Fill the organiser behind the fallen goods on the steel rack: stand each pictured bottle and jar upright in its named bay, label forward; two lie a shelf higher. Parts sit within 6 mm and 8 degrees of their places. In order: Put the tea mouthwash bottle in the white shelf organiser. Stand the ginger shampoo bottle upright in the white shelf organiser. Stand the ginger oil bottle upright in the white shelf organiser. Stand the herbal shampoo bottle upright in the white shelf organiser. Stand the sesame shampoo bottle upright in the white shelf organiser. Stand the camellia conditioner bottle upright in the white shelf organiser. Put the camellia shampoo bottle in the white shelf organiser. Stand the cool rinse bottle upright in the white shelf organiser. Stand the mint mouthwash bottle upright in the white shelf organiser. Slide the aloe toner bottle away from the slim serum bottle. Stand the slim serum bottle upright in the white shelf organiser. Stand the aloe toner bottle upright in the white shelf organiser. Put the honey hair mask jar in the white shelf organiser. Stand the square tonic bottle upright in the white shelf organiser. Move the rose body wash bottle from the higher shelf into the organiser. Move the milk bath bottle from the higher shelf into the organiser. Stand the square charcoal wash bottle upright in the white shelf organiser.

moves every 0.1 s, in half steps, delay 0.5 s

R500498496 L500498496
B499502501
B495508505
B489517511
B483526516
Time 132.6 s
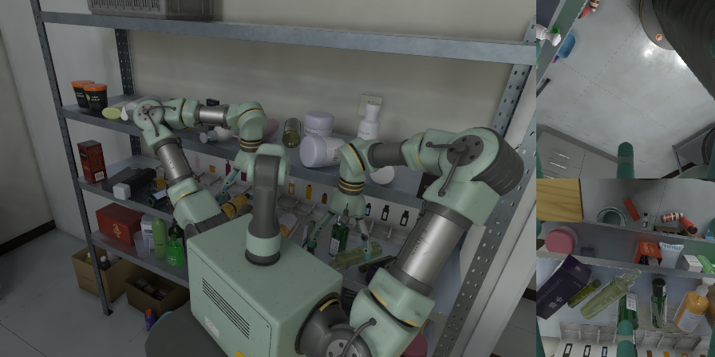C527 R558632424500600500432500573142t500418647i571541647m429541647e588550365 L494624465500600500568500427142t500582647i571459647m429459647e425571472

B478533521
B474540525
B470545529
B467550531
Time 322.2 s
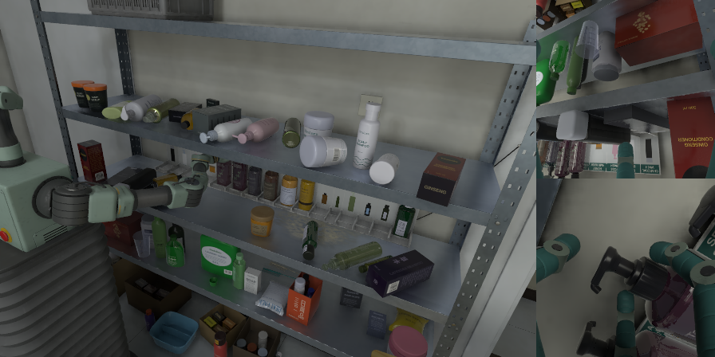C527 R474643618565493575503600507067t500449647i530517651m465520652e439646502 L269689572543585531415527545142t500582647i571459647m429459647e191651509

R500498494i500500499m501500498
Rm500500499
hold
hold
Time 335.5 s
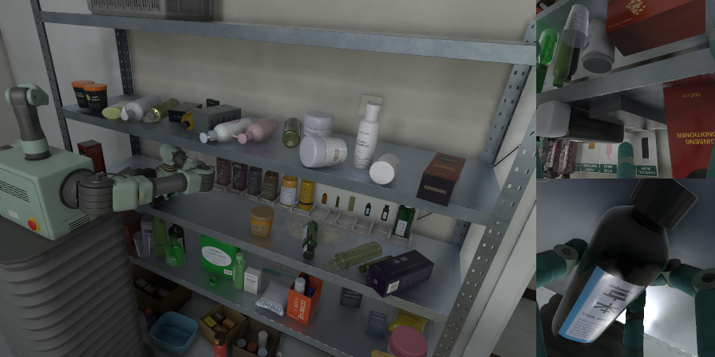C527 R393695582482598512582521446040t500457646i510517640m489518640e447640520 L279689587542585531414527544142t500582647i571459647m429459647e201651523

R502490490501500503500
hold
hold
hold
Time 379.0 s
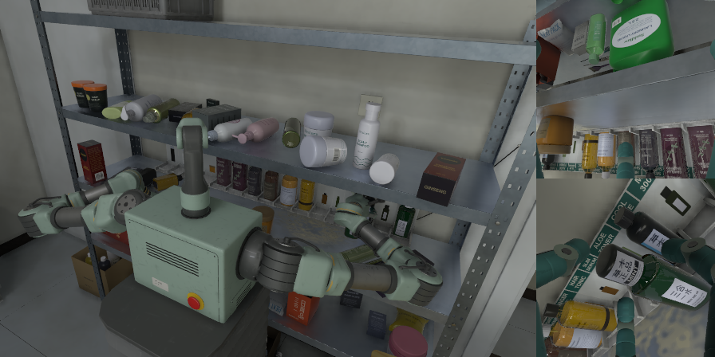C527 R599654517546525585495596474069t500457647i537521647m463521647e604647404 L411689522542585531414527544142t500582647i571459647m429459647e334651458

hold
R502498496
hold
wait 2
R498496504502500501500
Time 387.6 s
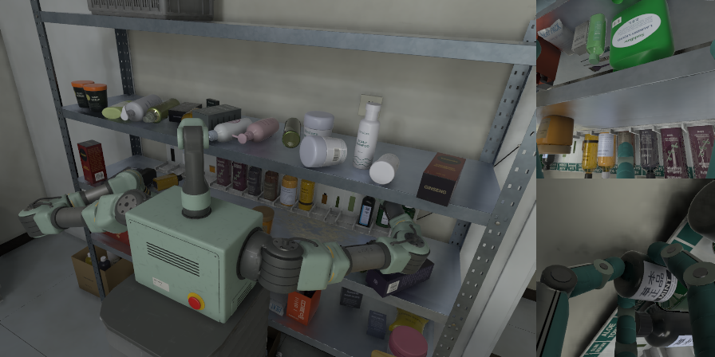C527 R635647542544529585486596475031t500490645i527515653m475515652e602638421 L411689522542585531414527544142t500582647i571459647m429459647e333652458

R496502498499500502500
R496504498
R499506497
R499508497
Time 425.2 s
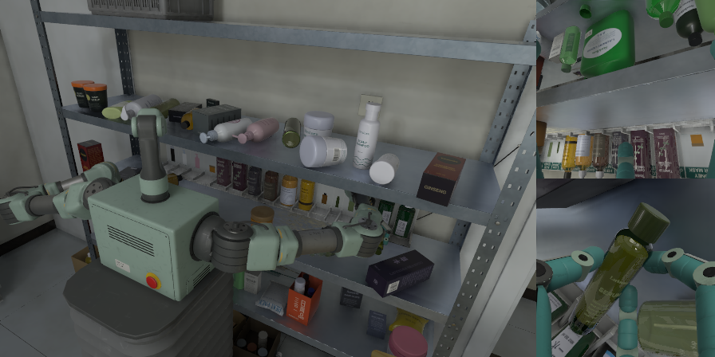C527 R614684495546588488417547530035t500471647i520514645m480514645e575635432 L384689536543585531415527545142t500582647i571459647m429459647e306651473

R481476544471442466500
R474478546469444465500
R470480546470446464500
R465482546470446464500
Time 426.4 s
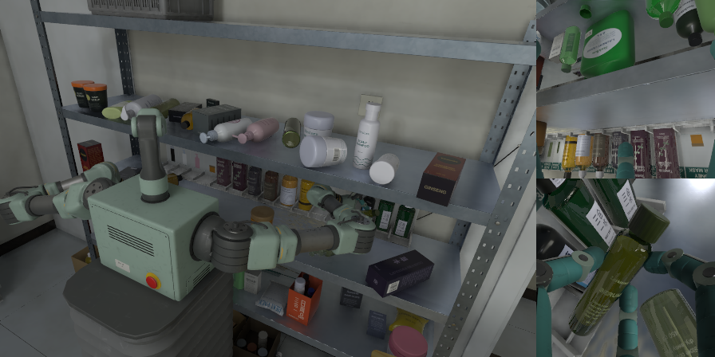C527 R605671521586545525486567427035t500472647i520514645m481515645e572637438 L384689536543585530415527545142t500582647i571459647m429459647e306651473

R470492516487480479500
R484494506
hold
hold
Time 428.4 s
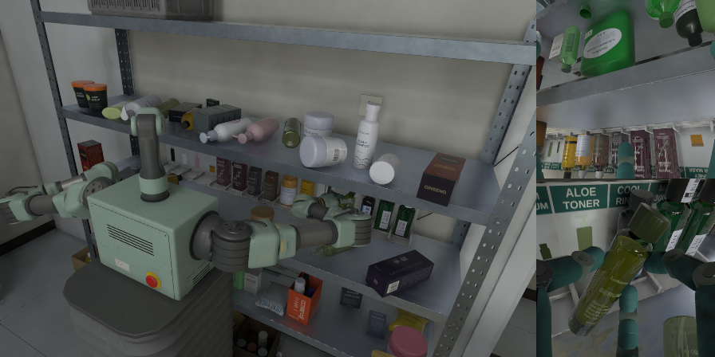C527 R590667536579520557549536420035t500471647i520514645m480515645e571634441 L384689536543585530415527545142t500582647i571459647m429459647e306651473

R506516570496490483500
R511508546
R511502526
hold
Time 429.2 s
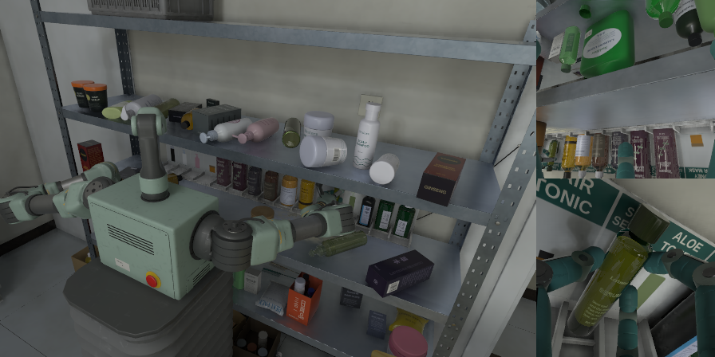C527 R588674565558501581581500442035t500471647i520514645m481514645e562637456 L384689536543585530415527545142t500582647i571459647m429459647e306651473

hold
hold
R500500496501502498500
R500502494499504497500
R500506496499504497500
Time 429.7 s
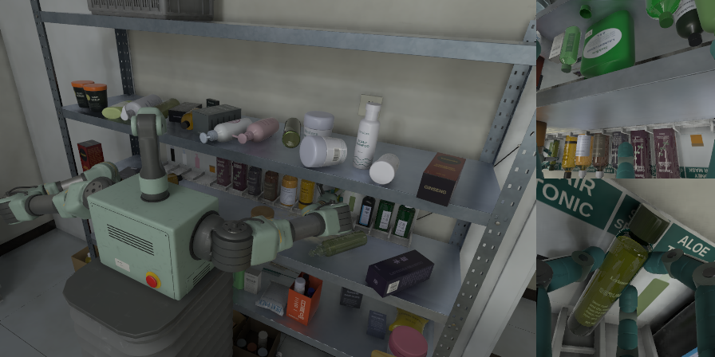C527 R589674566558501581581500442035t500471647i520514645m481514645e561637457 L384689536543585530415527545142t500582647i571459647m429459647e306651473

R502508496
R502510496
R502510496
R502510496
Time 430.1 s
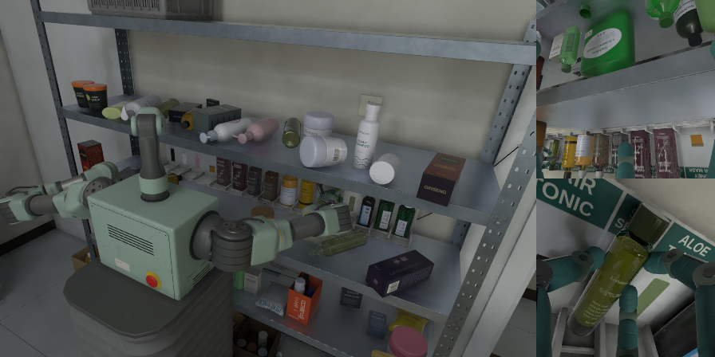C527 R589675566559500581581500441035t500471647i520514645m481514645e561638458 L384689536543585530415527545142t500582647i571459647m429459647e306651473

R500510496
R500510496e492504508
R500508496
R502508496
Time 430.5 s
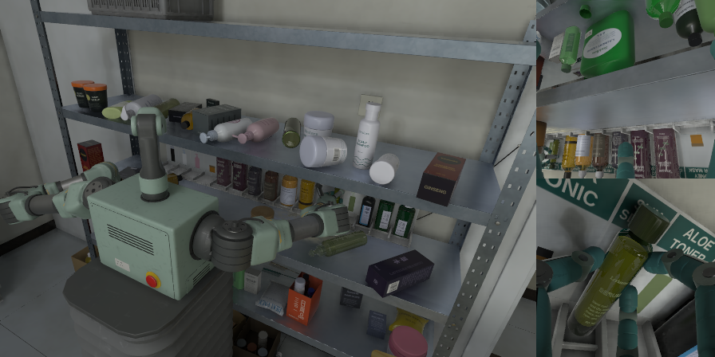C527 R589676566560500580580499440035t500471647i520514645m481514645e560639458 L384689536543585530415527545142t500582647i571459647m429459647e306651473

R501506498
R499506497
R500496496
R502496496
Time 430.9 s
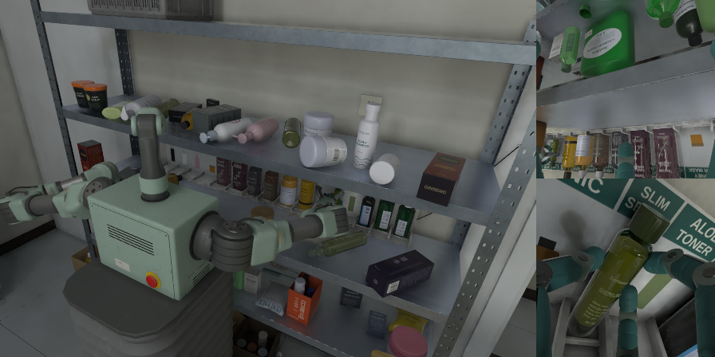C527 R589679566560500580580499440035t500471647i520514645m481514645e559641459 L384689536543585531415527545142t500582647i571459647m429459647e306651473

hold
hold
hold
hold
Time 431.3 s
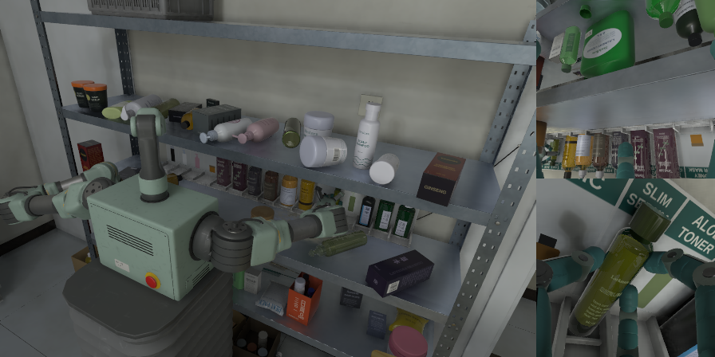C527 R589679566560500580580499440035t500471647i520515645m481514645e559641460 L383689536543585531415527545142t500582647i571459647m429459647e306651473

Rt500508497i496495498m503495498
Rt500503499i502498500m498498500
Rt500495500i509502501m490502501
Rt500491500i513504501m487504502
Rt500491500i513505501m486505502
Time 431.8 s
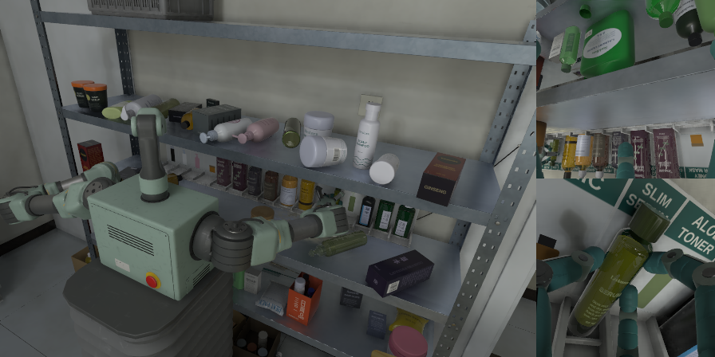C527 R589679566560500580580499440035t500471647i520514645m481514645e559641459 L384689536543585531415527545142t500582647i571459647m429459647e306651473

Ri508503501m492503501
Rt500499500i503501500m497501500
hold
hold
hold
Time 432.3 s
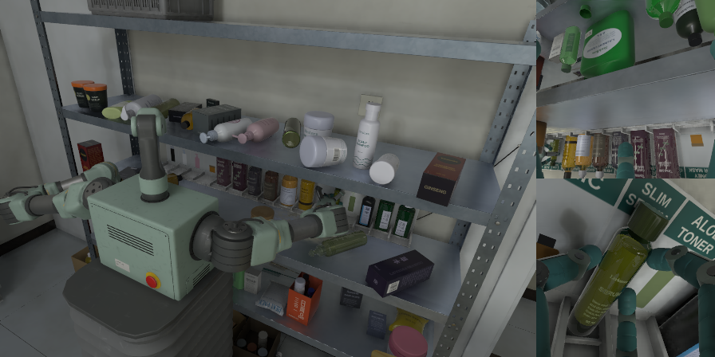C527 R589679566560500580580499440047t500467647i526516646m474516646e559641459 L384689536543585530415527545142t500582647i571459647m429459647e306651473

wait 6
R498498490
R495496481502502501500
R490492461502502505500
R487488443506506511500
R490480431514510523500
R496476427524516536500
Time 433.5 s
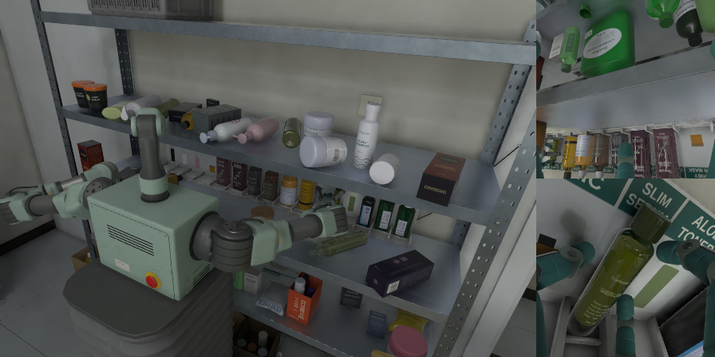C527 R589679566560500580580499440060t500462647i533519646m467519647e559641459 L384689536543585530415527545142t500582647i571459647m429459647e306651473

R508476434530522547500
R514480445533526555500
R519486456536530558500
R520488463536532558500e503516488
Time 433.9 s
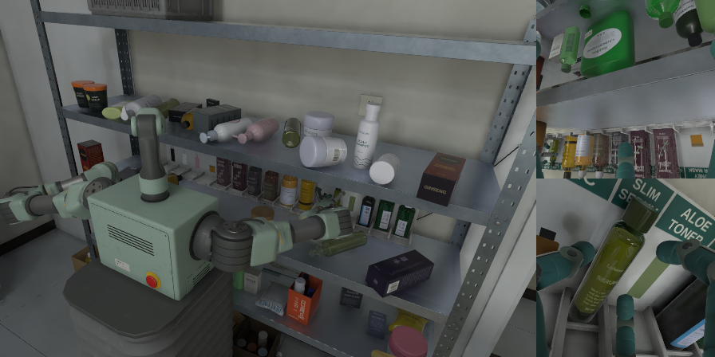C527 R588678561561501579579502439060t500462647i533519646m467519647e563640455 L384689536543585530415527545142t500582647i571459647m429459647e306651473

R516492466537532557500e500514496
R516494468540534556500
R512498466540534556500
R511496468540536556500
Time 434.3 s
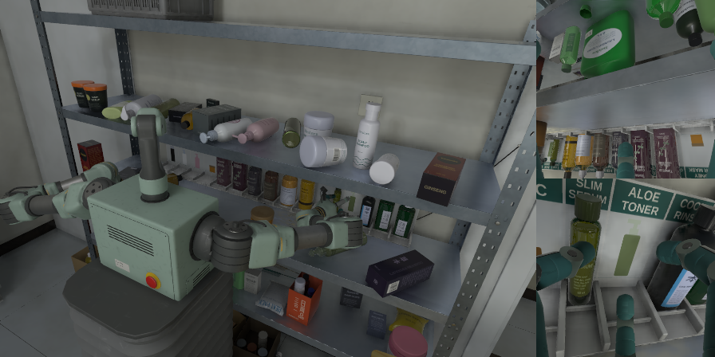C527 R588675549569506572567533433060t500462647i533519646m467519647e568642446 L384689536543585531415527545142t500582647i571459647m429459647e306651473

R507498468538536555500
R503498471539538553500
R502500470539538551500
R500500470539540551500
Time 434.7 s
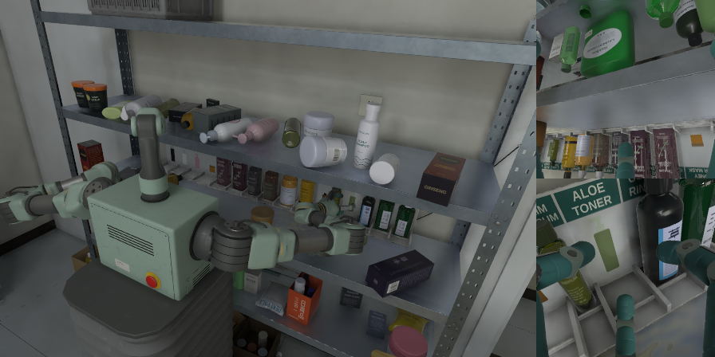C527 R592674543578517560535567435060t500462647i533519646m467519647e568644443 L384689536543585530415527545142t500582647i571459647m429459647e306651473

R496500468537540550500
R492500468538542548500
R487502469538544548500e491516507
R485502468538544548500e493512506
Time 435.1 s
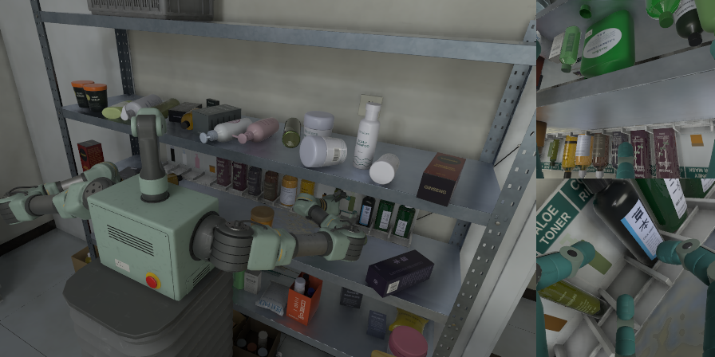C527 R593674537582532548495587451060t500462647i533519646m467519647e568648442 L384689536543585531415527545142t500582647i571459647m429459647e306651473

R484502465539546547500
R480502464537548546500
R477504462535550545500
R473504461535550545500
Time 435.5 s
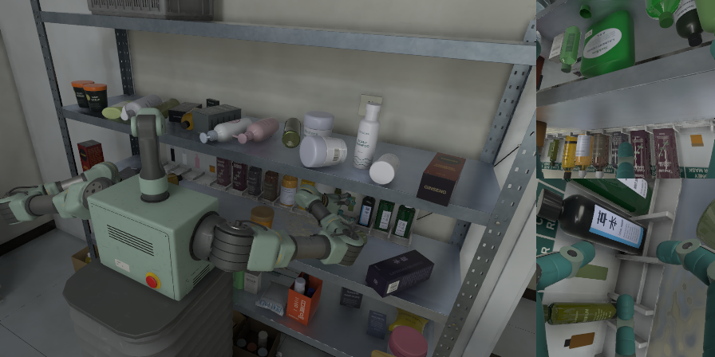C527 R593675532580548537458588478060t500462647i533519646m467519647e567652443 L384689536543585530415527545142t500582647i571459647m429459647e306651473

R470504457536552543500
R468506456534552542500
R467504456531552541500
R468504458526548537500e515480485
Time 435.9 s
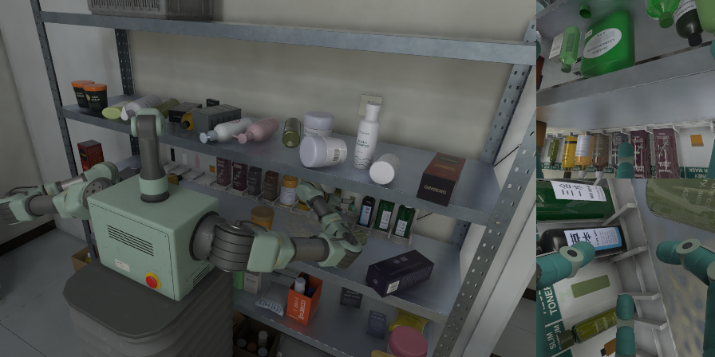C527 R589677526573562529432572514060t500462647i533519646m467519647e566655443 L384689536543585531415527545142t500582647i571459647m429459647e306651473

R474500468519538527500e520468484
R484500476512526518500e516470487
Re509482495
R497498492
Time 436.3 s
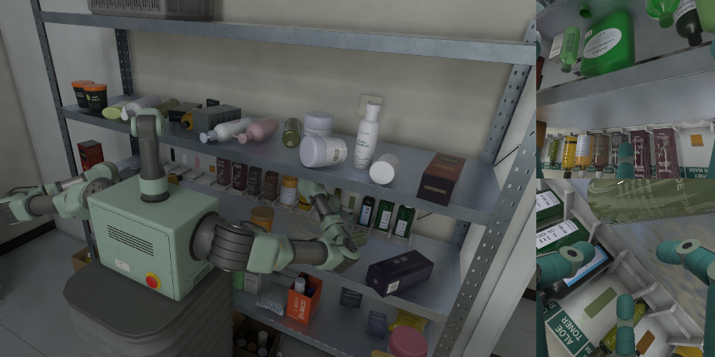C527 R584678519562575523426545550060t500462647i533519646m467519647e565658442 L384689536543585530415527545142t500582647i571459647m429459647e306651473

hold
hold
hold
R500502496500506504500t500496500i503502500m497502500
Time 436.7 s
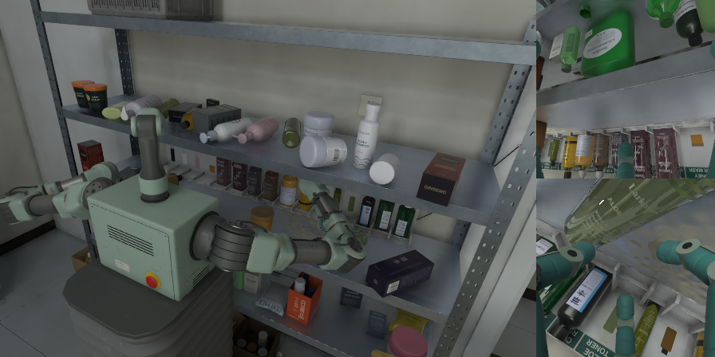C527 R578679513552583519435524572060t500462647i533519646m467519647e568654438 L384689536543585530415527545142t500582647i571459647m429459647e306651473

R499506491500512511500t500487500i511507500m489507500
R496514483496520520500t500482500i516510500m484509500
R497520477496528526500i513508500m487508500
R497518477496526524500
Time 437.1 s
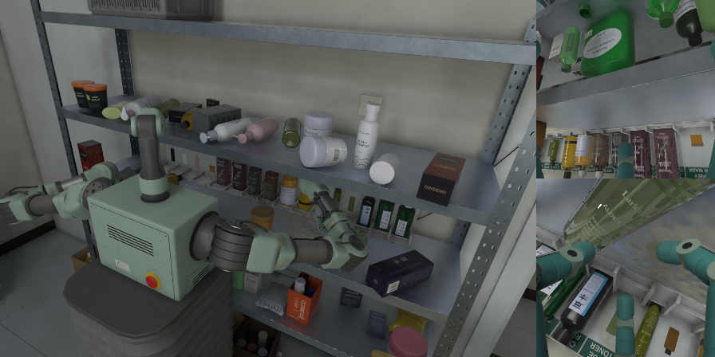C527 R578679512551584519436523573060t500462647i533519646m467519647e568653438 L384689536543585530415527545142t500582647i571459647m429459647e306651473

R500512480497520518500
R499506487498510510500t500499500
hold
hold
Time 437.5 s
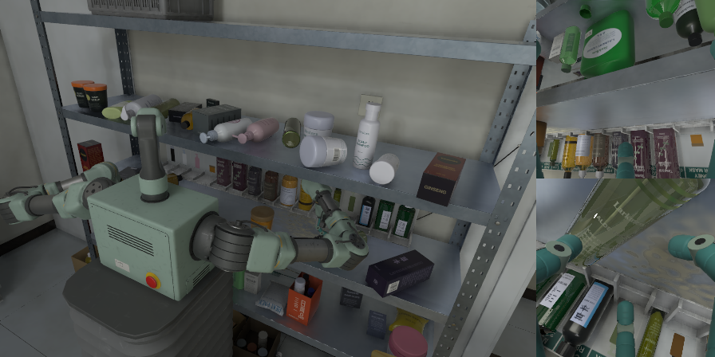C527 R577682511546588514441519578087t500448647i545526647m455525647e569652438 L384689536543585531415527545142t500582647i571459647m429459647e306651473

hold
R499502493498504504500
R498510488498506510500
R499524482496510516500
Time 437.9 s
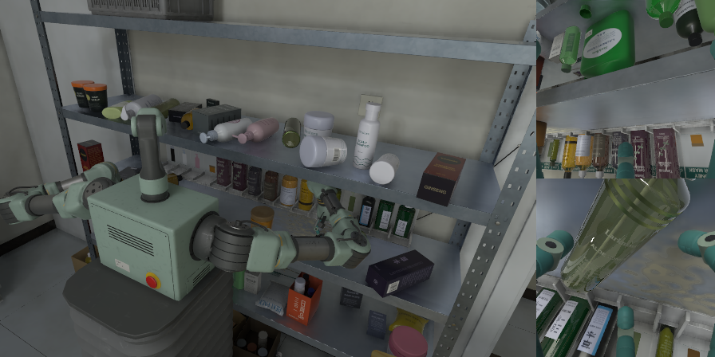C527 R577684508538592507448514584097t500444647i549528646m451528647e570650437 L384689536543585531415527545142t500582647i571459647m429459647e306651473

R498536478495512517500
R500544478494510515500
R501542483495506511500e493528497
R503530488e492528499
R501520492
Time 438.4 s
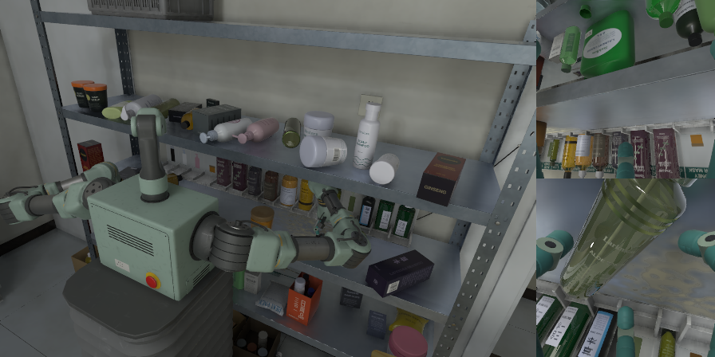C527 R576686507534594505450513586097t500443647i549528646m451528647e570649437 L384689536543585530415527545142t500582647i571459647m429459647e306651473

hold
R499502497500500500500
hold
hold
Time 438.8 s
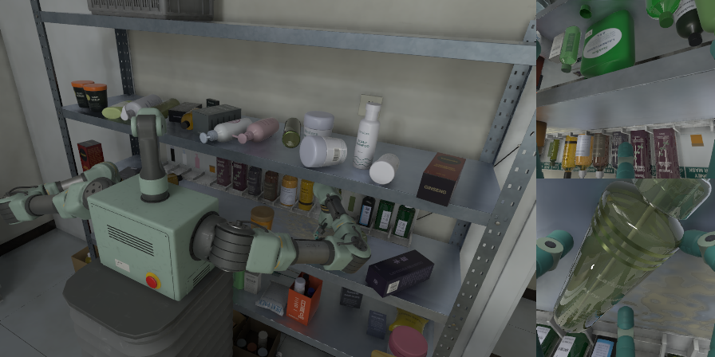C527 R576693504526597500454512588097t500443647i549528646m451528647e570652435 L384689536543585531415527545142t500582647i571459647m429459647e306651473

Rt500504500i496498500m503498500
Rt500512500i489494500m510494500
Ri489494500m510494500
Rt500509500i489494500m510494500
Rt500498500i490494500m499500500
Rt500506499i493495499m508495499
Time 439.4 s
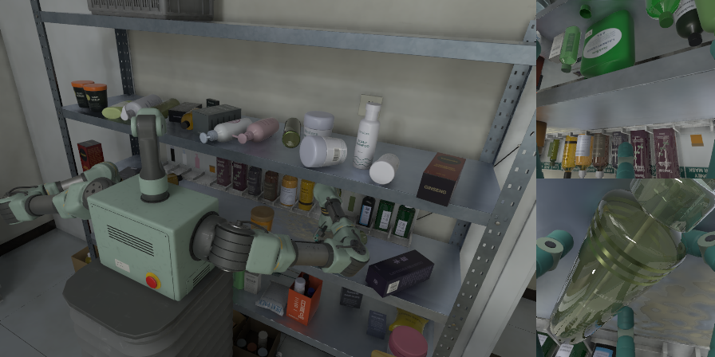C527 R576695503526597500454512588096t500444647i549528646m451528647e569655435 L384689536543585530415527545142t500582647i571459647m429459647e306651473

Rt500521495i480487494m524485493
Rt500534490i468480486m537478485
Rt500536488i467478483m534477484
Rt500541485i470475482m528475485
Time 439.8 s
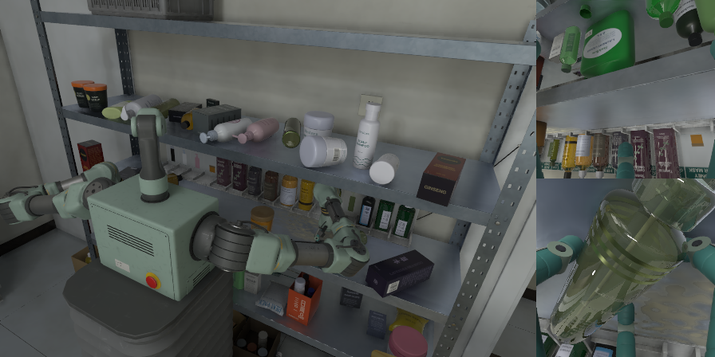C527 R576695503526597500454512588077t500452647i538523647m459524647e569655435 L384689536543585530415527545142t500582647i571459647m429459647e306651473

Rt500542485i478475485m518475489
Rt500538487i479474485m517474489
Ri480473486m516473489
hold
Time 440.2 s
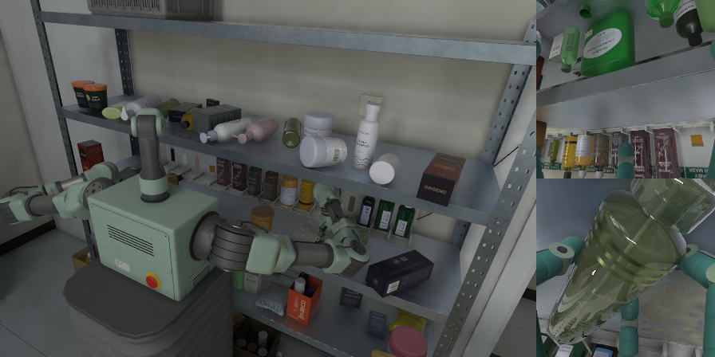C527 R576696503526597500454512588058t500454646i525520645m475521644e569655435 L384689536543585530415527545142t500582647i571459647m429459647e306651473

Ri482473486m515473489
R501492498
R501488498499502502500i483472486m514472489
R500484500502504501500
R499480502504508502500i484472486m512472489
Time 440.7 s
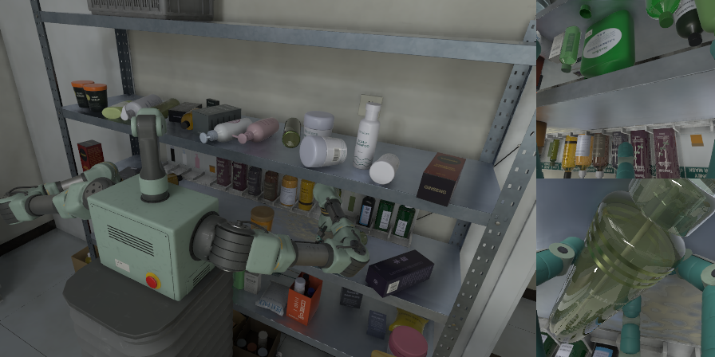C527 R576696503526597500454512588054t500454646i522519644m478520643e569655435 L384689536543585531415527545142t500582647i571459647m429459647e306651473

R497480501506508502500i485472487
R498482499506506502500i486471487m511471489
R498488499i487471488
R498488499t500540486i488471488m510471490
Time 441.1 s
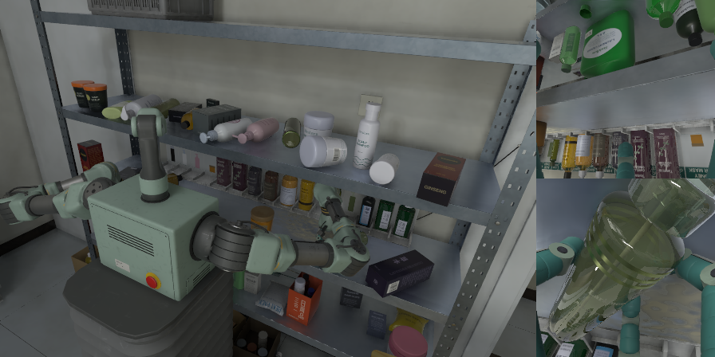C527 R576695503526597500454512588054t500454646i523519644m477520644e569655435 L384689536543585530415527545142t500582647i571459647m429459647e306651473

hold
Ri490471489m509471490
hold
R499494497501502498500
